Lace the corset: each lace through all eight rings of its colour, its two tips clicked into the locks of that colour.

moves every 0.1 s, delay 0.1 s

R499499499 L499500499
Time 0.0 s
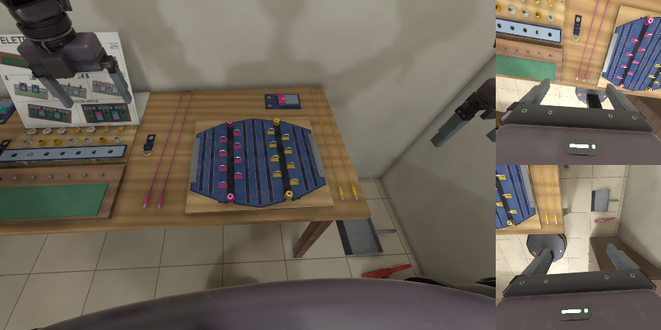C555 R611587324500600500599500511110e614502249 L425582346500600500599500511110e407505272

R499497499 L499498498
R499492498e500493503 L499493498e502494502
R499486498e500486503 L499486499e501486502
R499480498e500480503 L499480499e502481503
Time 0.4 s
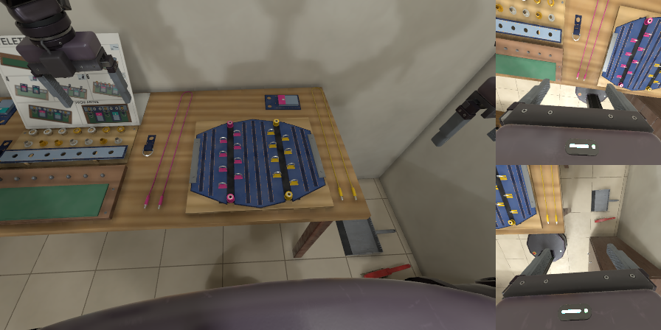C555 R611587324500600500599500511110e614502249 L425581346500600500599500511110e407505272

R499475498e498478503 L499475498e503479502
R500473499e498477503 L500474498e503479502
R500475499e498478503 L500476499e503479502
R499480499e499479503 L499480499e502481503
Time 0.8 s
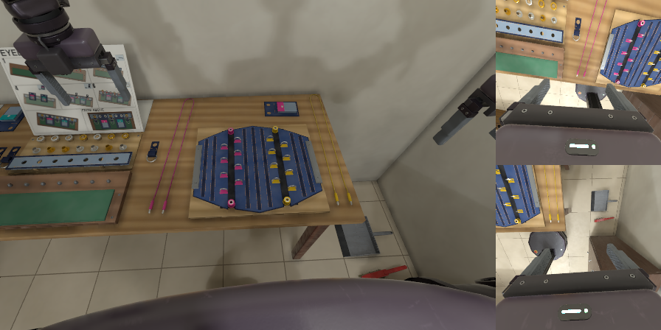C555 R611586324500600500599500512110e614503249 L425580346500600500599500511110e407506272

R499481499e500480503 L499481498e501481503
R499478498e500479503 L499479498e501480502
R499478498e500479503 L499479498e502480502
R499479498e500480503 L499480498e502481503
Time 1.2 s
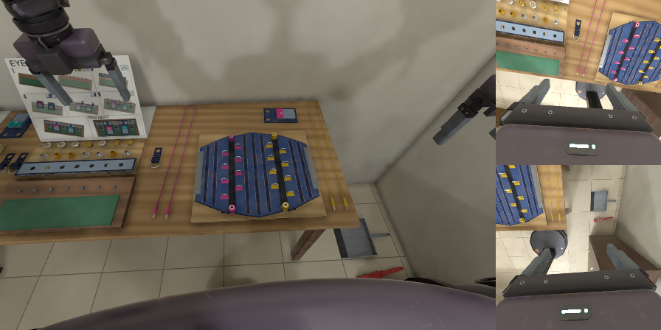C555 R611586324500600500599500511110e613503248 L425580346500600500599500511110e407506272

R500480498e500480503 L499480499e502481503
R500479499e499479503 L499479499e502480503
R499479499e499479504 L500479498e502480503
R499480498e500480504 L500481498e501481503
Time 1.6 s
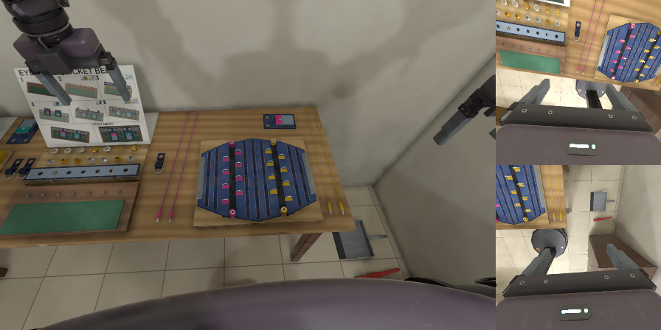C555 R611586324500600500599500511110e613501248 L425580346500600500599500511110e407505272

R499484498e502482504 L499486498e500482503
R499491498e501489504 L499492498e500489503
L499497499
hold
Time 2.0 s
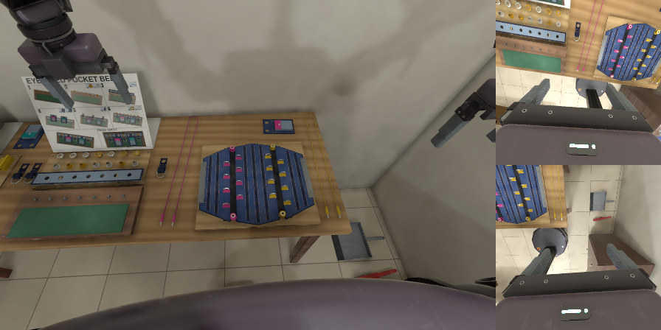C555 R611588324500600500599500511110e614502249 L425582346500600500599500511110e407505272

hold
hold
hold
B503499499
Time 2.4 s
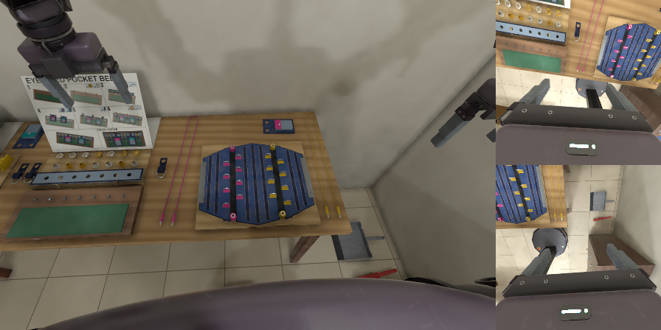C555 R611587324500600500599500511110e614502248 L425582346500600500599500511110e407505272

B510496497
B520491494
B530486491
B538483488
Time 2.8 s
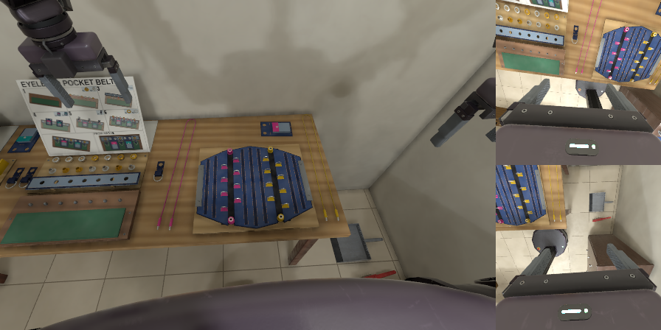C555 R611587325500600500599500511110e614502250 L425582347500600501599500511110e408506273

B541482487
B541481487
B538482488
B532486490
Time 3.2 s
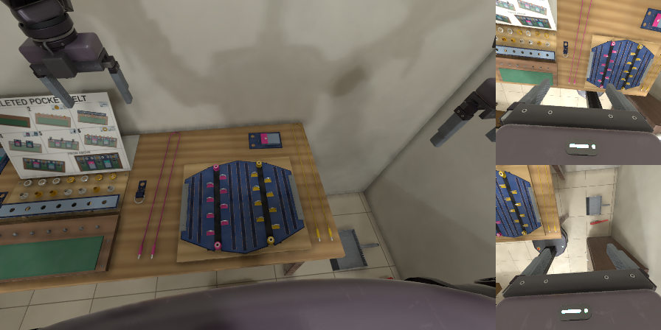C555 R611588323500600499599500511110e613502246 L425582346500600499599500511110e406505268

B524490492
B514494495
hold
hold
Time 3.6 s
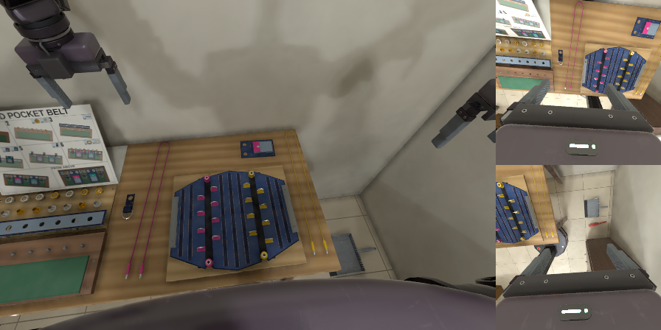C555 R611587322500600500599501512110e613502246 L424582345500600500599500511110e406505270

hold
hold
hold
hold
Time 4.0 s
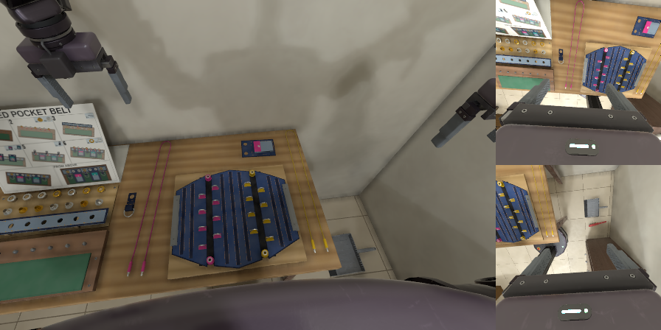C555 R611587324500600500599500511110e614502249 L425581346500600500599500511110e407505273

hold
hold
hold
R500508495500500500460 L499507491500500500460
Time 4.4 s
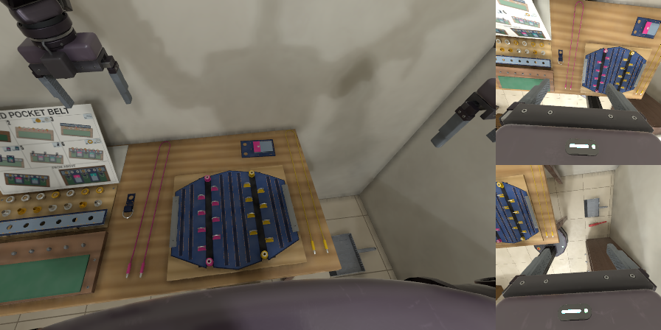C555 R611588323500600500599500511110e614502248 L425582345500600500599500511110e407505272

R501521494500500500460 L499518486500501500460
R502533493500500500460 L500528481500501500460
R501541491500501500460 L500535476
R498549489501501500460 L500541470500501500500e477516489
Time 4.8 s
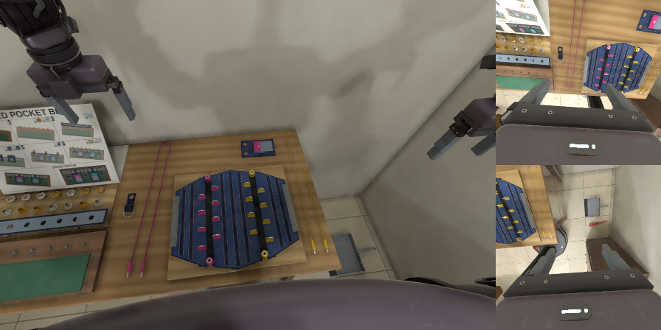C555 R612599322499600499599501511083e617506249 L425591340500600500599500510103e402508270

R494554487501501499460 L500545467500502499460e478518489
R489554485500501499460 L500546466500502499460e476525491
R484553486500500500471 L500546467500501500460e476531493
R479552487501500500500 L500547467500501500470e477536493
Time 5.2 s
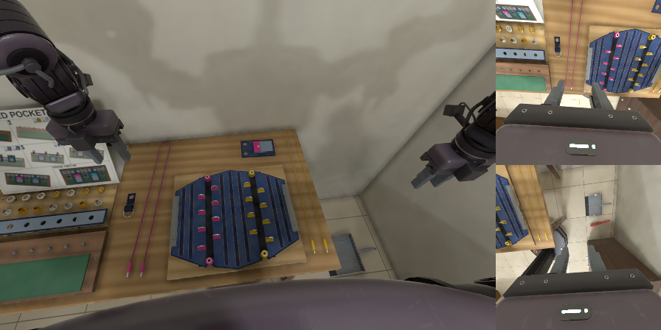C555 R609623317500600499600500510030e624516252 L425611326500600500600500508046e391517265

R473550486 L500547467e480534492
R468546486500501500500 L500546467500501500500e483534492
R465542487e511548516 L501545468500502500500e484536492
R470531489e508546511 L500536474
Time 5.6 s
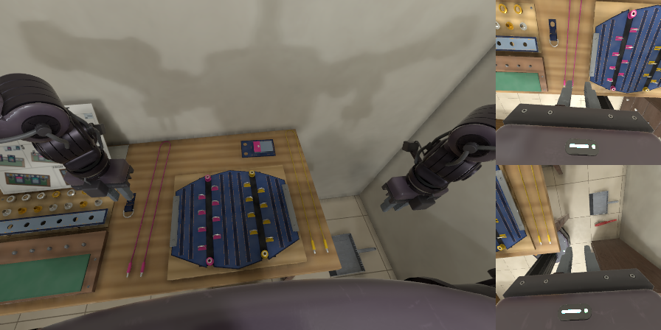C555 R596644311500600500600500509023e629530258 L426632312500600500600500506023e382532261

R478519492501501499500e504530508 L500525481
R482514493e496506518 L501520484501501500500e495517494
R481515493e488486531 L500520485e494521493
R471518493e475475550 L499528480e493525492
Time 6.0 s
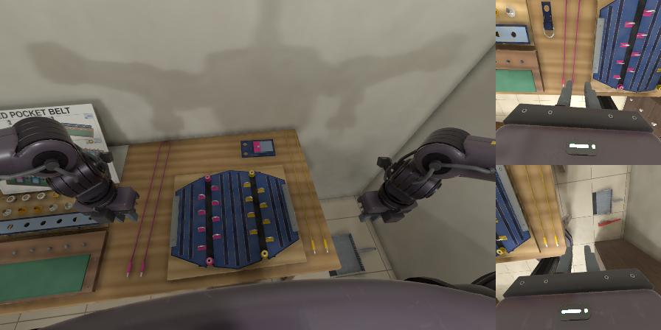C555 R585655308501600501600499508023e629541268 L426645303500600500600500505023e377545257

R458524491e462479566 L500539473500501499500e494527490
R453525488e461497561 L499542471e496525489
R456520489500501501500e463506549 L499537474500501500500e497520491
R467513491e462500540 L501527479
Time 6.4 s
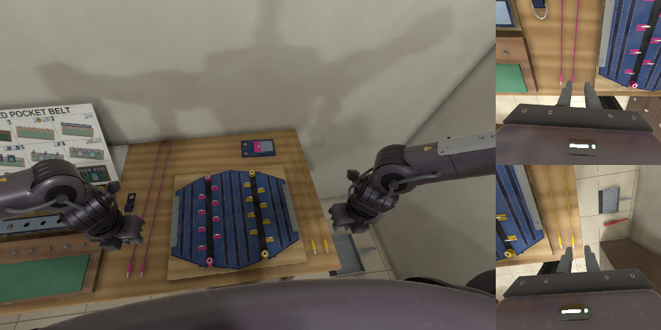C555 R569664305501600500600499508023e617536288 L427660293500600500600500504023e376553253

R479509493e460492533 L502518484500501500500
R490505496e470491521 L501510491
R497501498
hold
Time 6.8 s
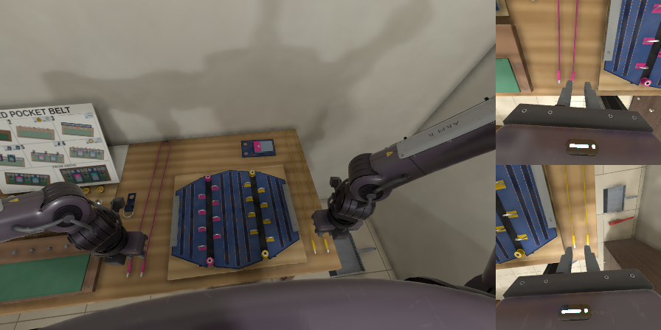C555 R561667303500600501600500507023e601534303 L427668288500600500600500503023e376557251

hold
hold
hold
L501499498
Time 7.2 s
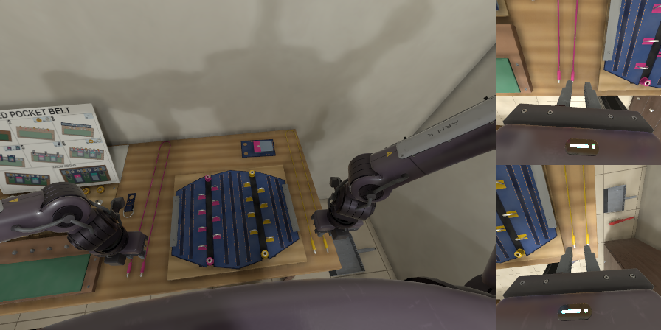C555 R561667303500600500600500507023e601534303 L427667288500600500600500503023e376557252

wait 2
R501499499
hold
R503499500 L500499499
R508498503501501499500
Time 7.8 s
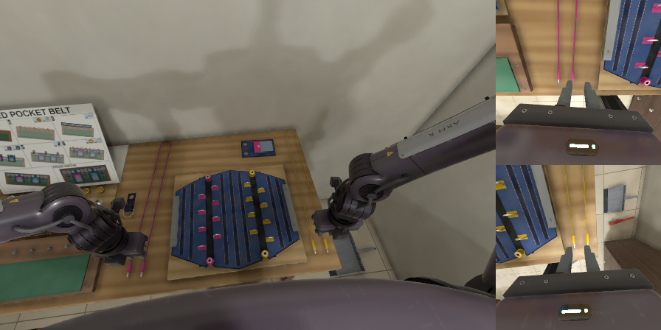C555 R561667303500600500600500507023e602534302 L427667288500600500600500503023e376557251

R513496505502502498500
R518495506502503497500
R523494507502504496500e505492493
R527492509503504496500e506490491
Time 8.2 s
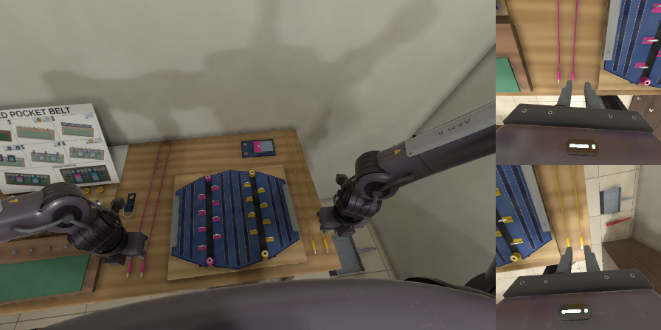C555 R566666305503600502600497504023e604532300 L427667288500600500600500503023e376557251

R530491509503505496500
R533490509503506495500
R536489507503507495500
R538488505504507495500
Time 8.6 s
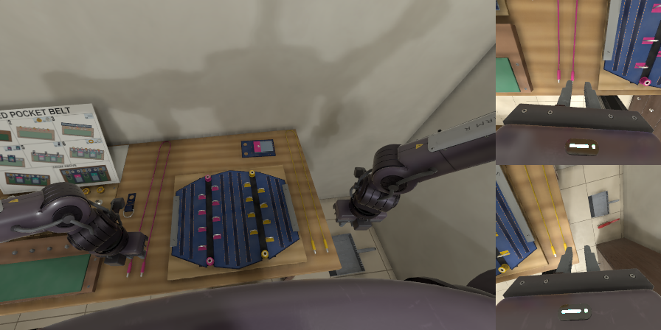C555 R581662310511599507599490495023e611527292 L427667288500600500600500503023e376557251

R538489503503508495500
R537489500503509495500
R536490496502509496500
R533492492502509497500e516499474
